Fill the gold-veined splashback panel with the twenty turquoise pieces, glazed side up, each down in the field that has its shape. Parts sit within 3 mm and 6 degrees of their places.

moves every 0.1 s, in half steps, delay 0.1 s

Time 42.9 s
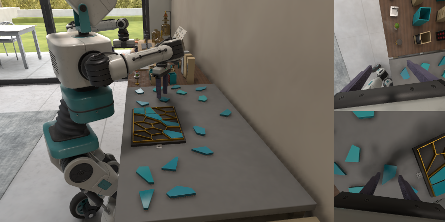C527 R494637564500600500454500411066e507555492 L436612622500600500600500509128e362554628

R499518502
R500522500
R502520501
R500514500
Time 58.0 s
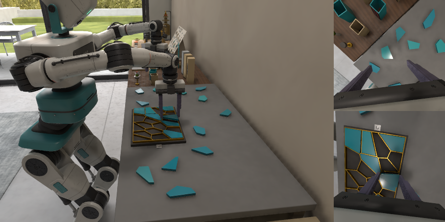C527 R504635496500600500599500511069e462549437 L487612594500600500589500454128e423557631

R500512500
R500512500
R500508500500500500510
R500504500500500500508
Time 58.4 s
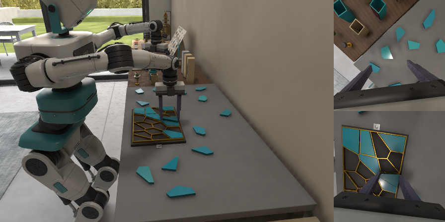C527 R504638496500600500600500510069e462550437 L487612594500600500589500454128e423557631

hold
hold
hold
hold
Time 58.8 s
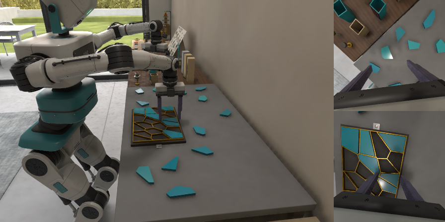C527 R504638496500600500600500510079e462551437 L487612594500600500589500454128e423557631

hold
hold
R500486500
R500472496500498500500
R501468480500490500500
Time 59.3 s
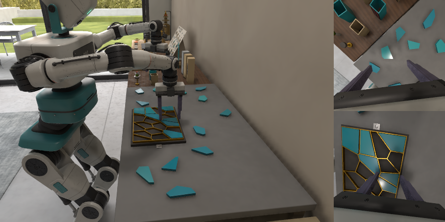C527 R504637496500600500600500510077e462550437 L487612594500600500589500454128e423557631

R501474458500482500481
R503484423500468500500
R505494393500456500500
R507500376500448500500
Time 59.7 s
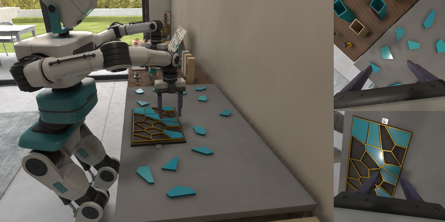C527 R505631486500600500597500525077e461546427 L487612594500600499589500454128e423557631

R506502369499444502500
R505502368499444502500
R505502368499444502500
R507500367498444499500
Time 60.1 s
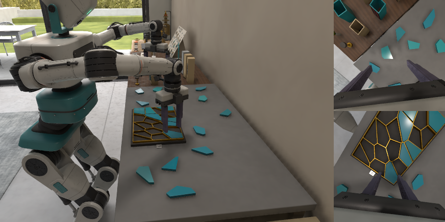C527 R506631454500600501575500566058e452548400 L487612594500600499589500454128e422557631

R507500367498444499500e456502433
R505500368499442502500
R506498369499442502500
R507500367498444499500
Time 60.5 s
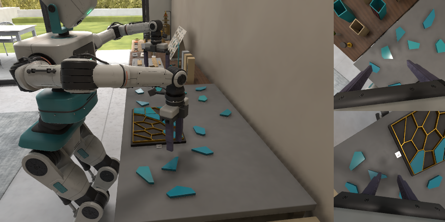C527 R507631424500600501540500591058e442550386 L487612594500600499589500454128e422557631

R507502367498444499500
R506508373500446500500
R506518386500450500500
R505526415498462499500
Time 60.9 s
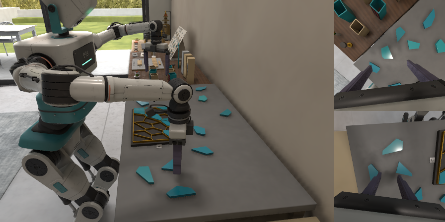C527 R509632399500600501505499600058e437554380 L487612594500600499589500454128e422557631

R503526445498474499500
R502516474
R502506492
R500500500498500499500
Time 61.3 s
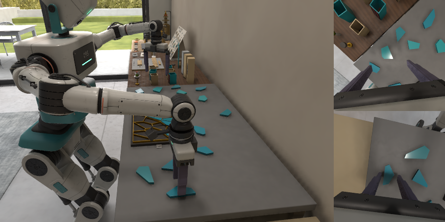C527 R509637385500600501484499599058e436557379 L487612594500600500589500454128e422557631

hold
hold
R502510501
R502518501
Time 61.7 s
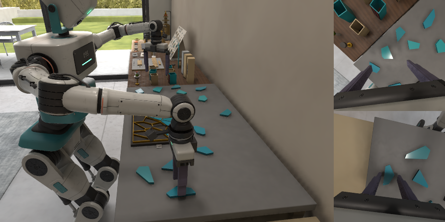C527 R509637385500600500484500599058e435558379 L487612594500600500589500454128e423557631

R500522500
R500520500
R500514500
R500508500500500500460
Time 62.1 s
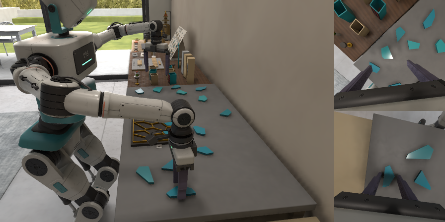C527 R509642385500600500484500599058e436559379 L487612594500600500589500454128e423557631

R500502500500500500460
R500500500500500500460
hold
R500500500500500500460
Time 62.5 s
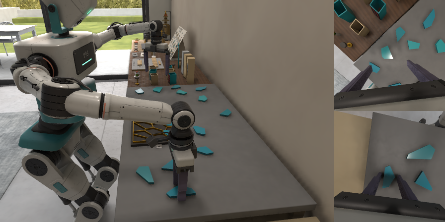C527 R509642385500600500484500599040e436560379 L487612594500600500589500454128e423557631

R500500500500500500490
R500498500500500500490
R500484500500500500490
R499466502
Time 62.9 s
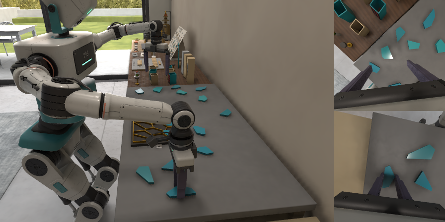C527 R509641385500600500484500599039e436559379 L487612594500600500589500454128e423557631

R494450517500502500500e493472496
R484442537500508500500e486466493
R471458566500514500500e482470491
R461482590502518501500
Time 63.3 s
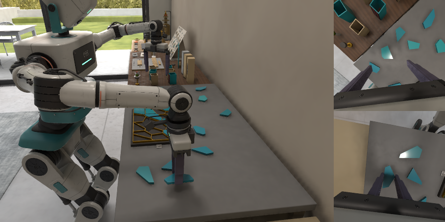C527 R506630394501600500490500600039e433553377 L487612594500600500589500454128e423557631

R456494603502522501500
R453498611502522501500
R451500614502522501500
R451500614501524503500
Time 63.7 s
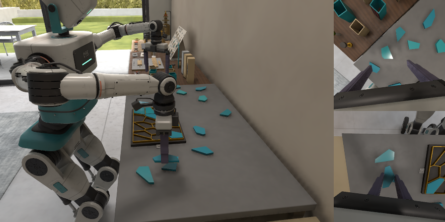C527 R495630417501600500507500600039e432550377 L487612594500600500589500454128e423557631

R451500614501524503500e528482528
R453500615502524501500e532478534
R452500612500524500500
R452500612502524501500
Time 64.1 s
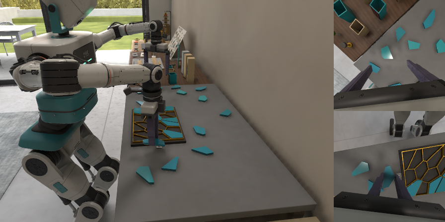C527 R486630440500600499523500597039e437547383 L487612594500600500589500454128e423557631

R454500607502522501500
R457504597502520501500
R467516573502516501500
R478526547502510501500
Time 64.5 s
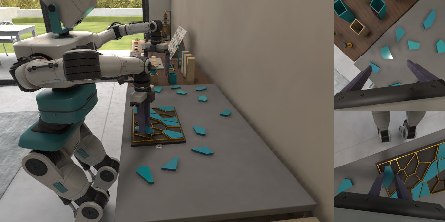C527 R476630462500600500538500593039e447544394 L487612594500600500589500454128e423557631

R491522522502506501500
R499512506
R500506500
hold
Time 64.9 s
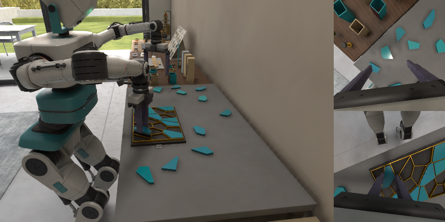C527 R474635467499600500541500591039e450546398 L487612594500600500589500454128e423557631

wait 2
R500502500
R500506500
R500512500498500499500
R500518500
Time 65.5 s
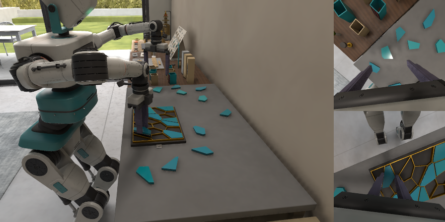C527 R474636466500600500541500591039e451547399 L487612594500600500589500454128e423557631

R500516500
R501510498500500500510
R501504498500500500508
hold
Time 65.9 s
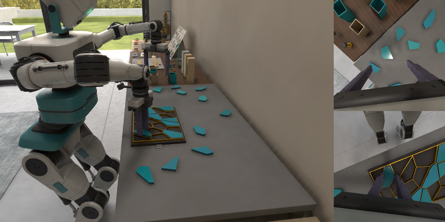C527 R474639466500600500541500591039e451548399 L487612594500600500589500454128e423557631

R500500500
hold
hold
hold
hold
